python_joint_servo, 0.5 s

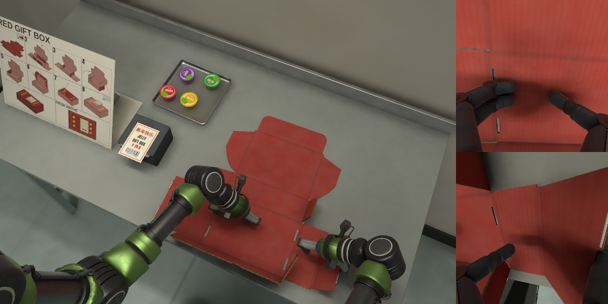R joints 12 4 77 52 -95 75, 465 -184 23, -1 24 -97, 3 -97 -24, 51, tips 0 -33 130, 12 35 131, -12 35 131. L joints -12 4 78 41 -72 91, 483 64 4, 7 -1 -100, 1 -100 1, 48, tips 0 33 129, 12 -32 130, -12 -32 130. Torso joints 763. Base. Camera 145 -100 1147, 40 21 -89, 42 -91 -2
right.servo_j([0.211, 0.074, 1.340, 0.903, -1.666, 1.304])
right.gripper.move(0.051)
right.move_thumb(0.000, -0.033, 0.130)
right.move_index(0.012, 0.035, 0.131)
right.move_middle(-0.012, 0.035, 0.131)
left.servo_j([-0.212, 0.067, 1.356, 0.712, -1.263, 1.596])
left.gripper.move(0.048)
left.move_thumb(0.000, 0.033, 0.129)
left.move_index(0.012, -0.032, 0.130)
left.move_middle(-0.012, -0.032, 0.130)
torso.move(0.763)
base.move(0.000, 0.000, 0.000)

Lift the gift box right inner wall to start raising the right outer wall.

right.servo_j([0.152, -0.053, 1.615, 1.020, -1.651, 1.358])
right.gripper.move(0.044)
right.move_thumb(0.000, -0.033, 0.129)
right.move_index(0.012, 0.028, 0.130)
right.move_middle(-0.012, 0.028, 0.130)
left.servo_j([-0.213, 0.067, 1.331, 0.714, -1.244, 1.581])
left.gripper.move(0.045)
left.move_thumb(0.000, 0.031, 0.130)
left.move_middle(-0.012, -0.030, 0.133)
torso.move(0.762)
